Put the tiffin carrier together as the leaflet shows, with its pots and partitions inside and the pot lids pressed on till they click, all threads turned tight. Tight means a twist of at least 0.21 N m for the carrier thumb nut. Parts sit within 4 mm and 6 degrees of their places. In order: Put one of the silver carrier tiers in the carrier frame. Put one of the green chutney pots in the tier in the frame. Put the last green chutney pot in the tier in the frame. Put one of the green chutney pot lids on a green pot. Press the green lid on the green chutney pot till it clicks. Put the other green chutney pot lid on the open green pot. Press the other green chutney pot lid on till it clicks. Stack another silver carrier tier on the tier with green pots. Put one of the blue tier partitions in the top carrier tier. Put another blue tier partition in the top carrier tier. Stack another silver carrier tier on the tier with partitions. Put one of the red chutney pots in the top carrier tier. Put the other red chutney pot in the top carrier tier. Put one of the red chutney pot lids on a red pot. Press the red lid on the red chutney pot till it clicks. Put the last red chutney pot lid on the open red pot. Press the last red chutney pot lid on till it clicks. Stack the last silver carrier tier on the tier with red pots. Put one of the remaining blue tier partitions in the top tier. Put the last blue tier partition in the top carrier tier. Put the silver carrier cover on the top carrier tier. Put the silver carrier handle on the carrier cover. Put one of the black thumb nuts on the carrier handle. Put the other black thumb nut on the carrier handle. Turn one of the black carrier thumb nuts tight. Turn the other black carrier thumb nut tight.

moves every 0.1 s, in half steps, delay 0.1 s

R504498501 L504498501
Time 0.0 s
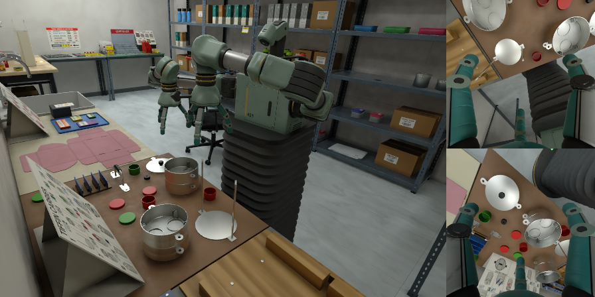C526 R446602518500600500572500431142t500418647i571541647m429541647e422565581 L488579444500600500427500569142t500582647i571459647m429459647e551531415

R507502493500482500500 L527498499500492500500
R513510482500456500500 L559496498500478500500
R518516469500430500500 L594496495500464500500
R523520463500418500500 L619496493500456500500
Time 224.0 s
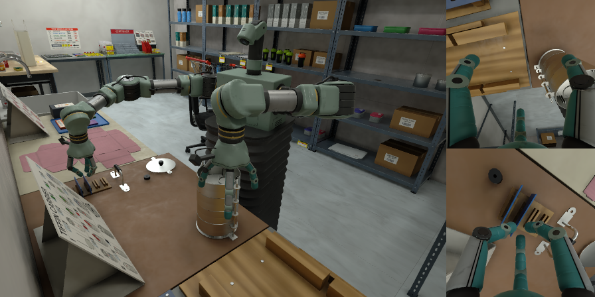C526 R368640473491599511577500564017t500483646i514508646m486508646e402567531 L506596387500600500414500551142t500581647i570460646m430459646e572541414

R504554503
R502546502
R504536503
R504520503
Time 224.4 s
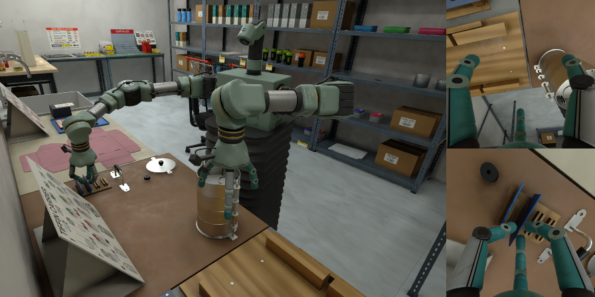C526 R368649473492599511578500563017t500483646i514508646m486508646e402572530 L506597387500600500414500551142t500581647i570460646m430459646e572541414

hold
hold
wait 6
Rt500504500i496498500m503498500
hold
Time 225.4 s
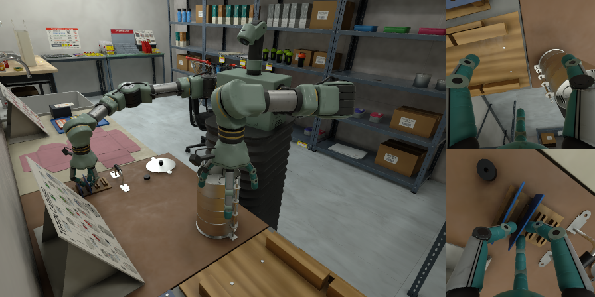C526 R369650473492599511578500563017t500483646i514508646m486508646e403573530 L506596387500600500414500551142t500581647i570460646m430459646e572541414

Rt500504500i496497500m504498500
Rt500504500i496497500m504498500
Rt500504500i496497500m504498500
R504496503t500504500i496497500m504498500
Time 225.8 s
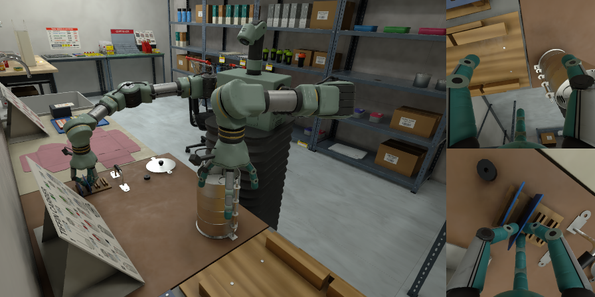C526 R369650473492599511578500563007t500488647i510506647m490506646e402573530 L506596387500600500414500551142t500581647i570460646m430459646e572541414

Rt500499500i500500499m504497500
Ri500500499m504497500
Rt500501499i498499499
Rt500509497i491495496m507495495
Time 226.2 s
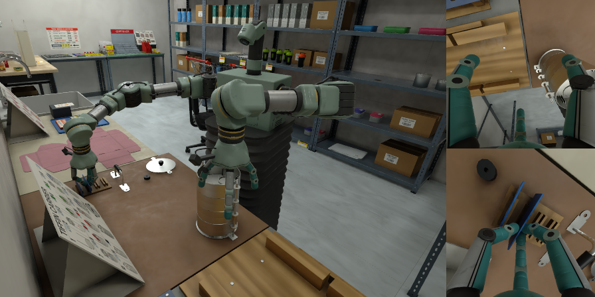C526 R369650474491599511578500563005t500487647i509505646m493505647e402573530 L506596387500600500414500551142t500581647i570460646m430459646e572541414

Rt500514494i484491491m513492490
Rt500517491i481488487m518489486
R502484502500502500500
R504462503i482489487
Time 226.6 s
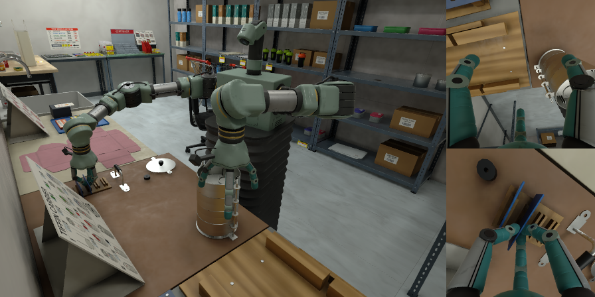C526 R369650474491599511578500563000t500490647i506504646m494504646e402573530 L506596387500600500414500551142t500581647i570460646m430459646e572541414

R514434499498508500500
R536410492498520500500
R564400483496532499500
R592406474498538500500
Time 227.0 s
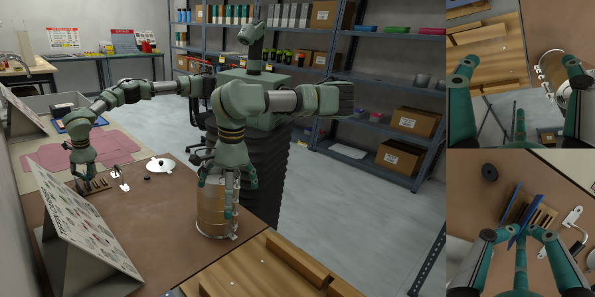C526 R371640473492599511581500558000t500491646i505504646m494504646e402566532 L506596387500600500414500551142t500581647i570460646m430459646e572541414

R611418469498542500500
R622432463498542500500
R627438462498542500500 L502498500
R629442462498542498500
